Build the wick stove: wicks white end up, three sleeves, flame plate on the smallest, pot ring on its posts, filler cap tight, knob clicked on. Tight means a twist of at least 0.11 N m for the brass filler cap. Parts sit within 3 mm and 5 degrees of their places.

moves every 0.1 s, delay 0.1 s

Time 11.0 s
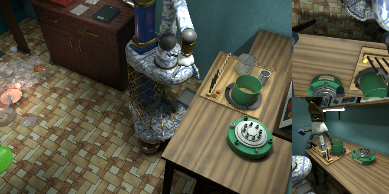C550 R554767513500600500579500561142t500418647i571541647m429541647e537682590

hold
R501500499t500506500i495497500m505497500
R503500498t500512500i490494500m510494500
Ri490494500m510494500
Rt500509499i491495499m509495499
Rt500506500i491495500m509495500
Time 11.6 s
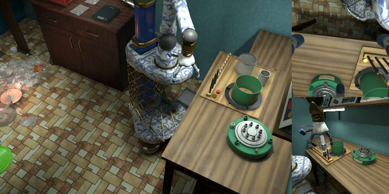C550 R554767513500600500579500562127t500428647i562536647m438536647e537682589

Rt500506500i490495500m510495500
Rt500506500i490494500m510494500
Rt500507500i490494500m510494500
R500499500t500507500i490494500m510494500
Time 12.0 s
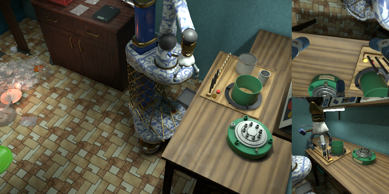C550 R554767513500600500579500561105t500436647i551530647m449530647e537682589

R500495500t500508500i490494500m510494500e500495500
R500487500t500508500i490494500m510494500e500487500
R500479500t500509500i490494500m510494500e500480500
R500475500t500509500i489494500m511494500e500478500
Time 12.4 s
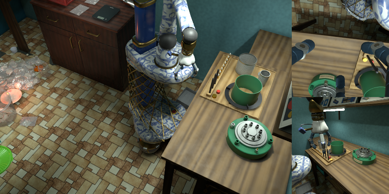C550 R554764513500600500579500561081t500445647i540523647m460523647e537679589

R500473500t500509500i489494500m511494500e500478501
R500476500t500512500i490494500m510494500e500479500
R500480500t500512500i495497500m505497500e500479499
R500486500t500512500i496498500m504498500e500479498
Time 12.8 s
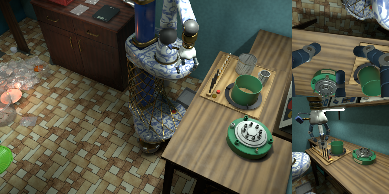C550 R554753513500600500579500561055t500457647i528516647m472516647e537670590

Rt500506500
Rt500507498i488493496m512493496
Rt500503500i499499500m501499500
Rt500504499i496497498m504497498
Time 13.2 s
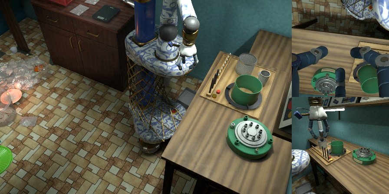C550 R554750513500600500579500561040t500468646i523513646m477513646e537665589

Rt500512496i489494494m511494494
Rt500502501i504502501m496502501
B505498500
B513496500
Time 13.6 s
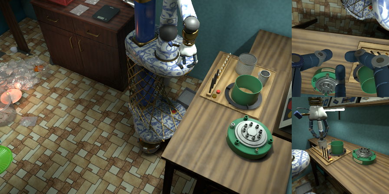C550 R554750513500600500579500561021t500477644i514508643m486508643e537665589

B522493500
Rt500499500 B530490500
B536488499
B541487499
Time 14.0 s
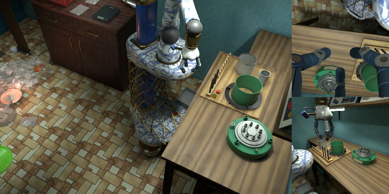C550 R557750505500600500579500561038t500473647i524513647m476513647e540665581

B544486500
B545486500
B544486499
B542486499
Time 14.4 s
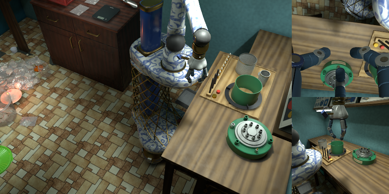C550 R564750487500600500579500561039t500472647i524513647m476513647e547665563

B537488500
B531490500
B523493500
B515495500
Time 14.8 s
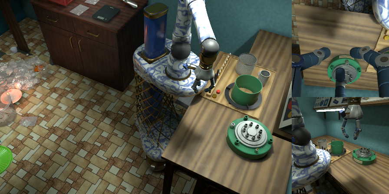C550 R570750471500600501579500561039t500472647i524513647m476513647e552665547

hold
hold
hold
hold
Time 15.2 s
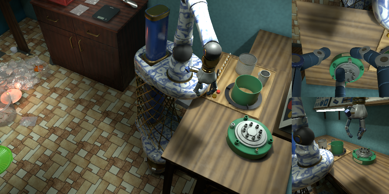C550 R571750467500600500579500561039t500472647i524513647m476513647e554665544

R502501499500501500500
R513507496500504500500
R528515493500509499500
R542523488499517499500
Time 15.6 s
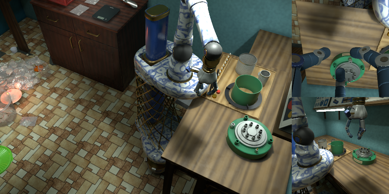C550 R573751467500600500581500559039t500472647i524513647m476513647e554665542

R550528486499525498500
R555530485499529498500
R557530485499530497500
R558529485498531497500
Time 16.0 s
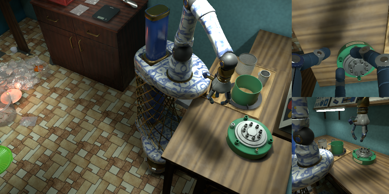C550 R593762461501600500595499530039t500472647i524513647m476513647e557666527

R558528485498531496500
R558528485499530496500
R557528485499530496500
R557529484499530496500
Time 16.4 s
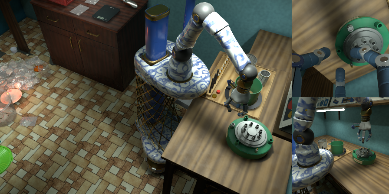C550 R617774455503600498599496486039t500472647i524513647m476513647e567672509

R557530485500530496500
R556531484500530496500
R555532484499531495500
R555532484499531495500
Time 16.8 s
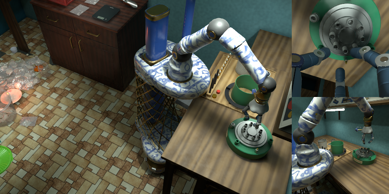C550 R641787449506600496583493445039t500472647i524513647m476513647e584684497

R555532484500530495500
R556530484500530495500
R556528484500530495500
R551528486500527496500
